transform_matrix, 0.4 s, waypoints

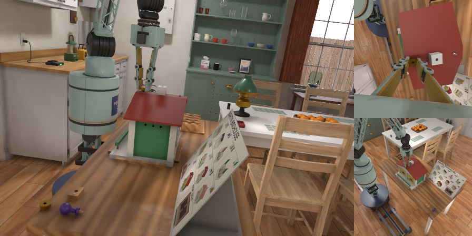R 388 -482 278, 0 0 -100, 95 -32 0, 27. Base. Camera 597 -1664 496, -4 96 -28, 99 8 11
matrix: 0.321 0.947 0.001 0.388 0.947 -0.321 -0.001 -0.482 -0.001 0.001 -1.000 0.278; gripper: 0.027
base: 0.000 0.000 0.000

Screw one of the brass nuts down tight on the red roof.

matrix: 0.840 0.543 0.000 0.388 0.543 -0.840 -0.001 -0.481 -0.001 0.001 -1.000 0.277; gripper: 0.021
